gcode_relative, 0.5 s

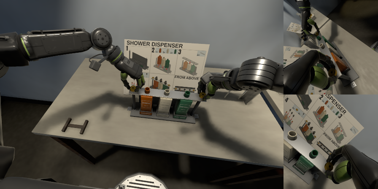R 457 -206 175, -1 1 -100, 99 13 -1, 18, tips 14 30 124, 24 64 125, 5 64 125, -10 43 56, -22 42 51. L 461 91 175, 1 1 -100, 7 100 1, 18, tips 15 -29 124, 24 -63 126, 5 -63 125, -10 -43 56, -22 -42 51. Base. Head 7 50. Camera 100 7 570, 64 8 -77, 12 -99 0

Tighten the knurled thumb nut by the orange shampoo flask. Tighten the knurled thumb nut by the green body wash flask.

T1 G91 G1 X1.9 Y1.4 Z0.8 A0.2 B-0.4 C-58.5 S3.9
T2 G91 G1 X1.4 Y-0.5 Z0.6 A0.2 B0.1 C-58.2 S3.4
T2 M100 (thumb) 0.0 0.3 -0.6
T2 M100 (index) 0.2 -0.7 1.0
T2 M100 (middle) 0.9 0.0 -0.3
